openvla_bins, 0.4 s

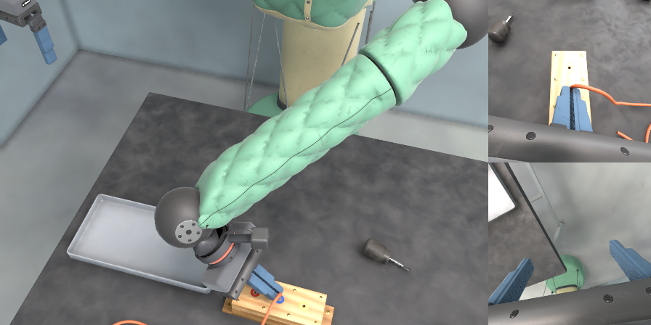R -399 -211 872, 1 62 79, -89 -36 29, 110. L 47 211 789, 64 63 44, -45 77 -45, 3. Camera 824, -1 -62 -79

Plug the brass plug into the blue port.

128 128 128 128 128 128 255 128 129 129 127 128 128 64
